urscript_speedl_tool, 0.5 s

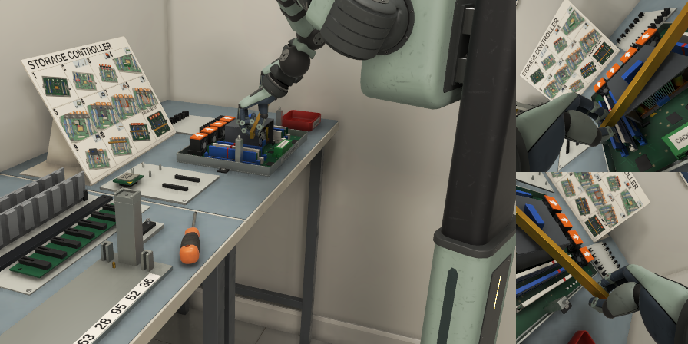R 48 378 1601, 0 100 0, -98 0 19, 4, tips 13 30 104, 20 48 106, 5 46 105, -8 34 55. L -3 404 1341, 0 100 1, 98 0 -20, 5, tips 13 -29 105, 20 -46 106, 5 -46 105, -8 -34 54. Base. Camera 481, 1 36 93, 100 -2 0

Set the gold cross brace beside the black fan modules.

speedl(in_tool([0.000, 0.000, 0.000, 0.00, 0.00, 0.00]), a=5) # right
rq_move(246) # right
set_thumb([0.000, 0.000, 0.000]) # right
set_index([0.000, 0.000, 0.000]) # right
set_middle([0.000, 0.000, 0.000]) # right
set_ring([0.000, 0.000, 0.000]) # right
speedl(in_tool([0.000, 0.001, -0.006, 0.00, 0.00, 0.00]), a=5) # left
rq_move(255) # left
set_thumb([0.001, -0.005, -0.002]) # left
set_index([-0.001, 0.008, -0.004]) # left
set_middle([-0.001, 0.006, -0.003]) # left
set_ring([0.000, 0.000, -0.005]) # left
set_base([0.000, 0.000, 0.000])
